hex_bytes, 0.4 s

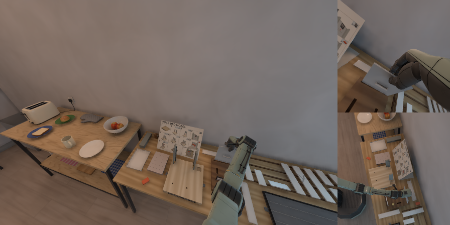R 483 728 589, 2 100 7, 32 -7 94, 0, tips 20 46 148, 31 65 150, 8 66 149, -14 52 67. Base. Head 31 33. Camera 957, 0 55 84, 100 0 0

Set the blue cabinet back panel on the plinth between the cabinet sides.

8417F07CF800800800FFF800800800800800800800800800800800800800800800800800
